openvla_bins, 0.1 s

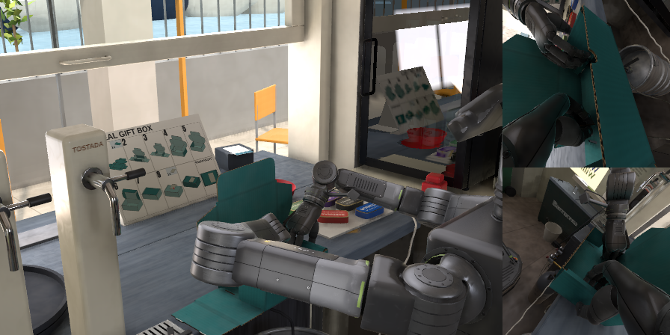R 134 232 1525, -3 96 27, -65 19 -74, 39, tips 15 25 124, 21 79 125, 4 79 125, -13 79 122, -28 77 109. L -17 280 1423, -48 80 35, -23 27 -93, 0, tips 13 -40 125, 22 -53 125, 5 -52 125, -10 -43 56, -22 -41 51. Base. Camera 729, -2 -95 -31

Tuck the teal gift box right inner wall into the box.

129 128 129 130 129 126 86 128 129 128 128 128 128 128 127 128 128 128 128 128 128 128 128 128 128 128 128 128 0 128 128 128 128 128 128 128 128 128 128 128 128 128 128 128 128 128 128
